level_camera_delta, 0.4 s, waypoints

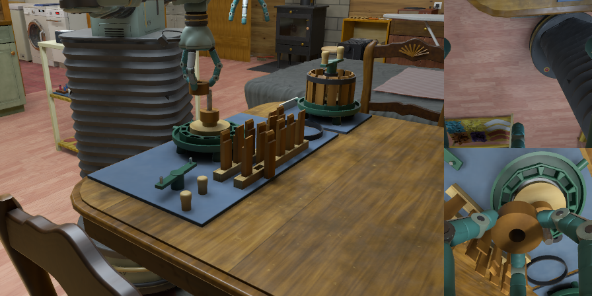R -67 258 1124, 0 100 -1, 27 1 96, 47, tips 0 -31 146, 26 15 146, -28 16 146. L 97 142 1690, 0 100 0, -20 0 -98, 142, tips 0 82 147, 71 -41 147, -71 -41 147. Base. Camera 1186, 0 37 93, 100 1 0

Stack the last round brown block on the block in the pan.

R527490555501500501485t500514495i482492493m519489492 L500500500500500500500 B501500500
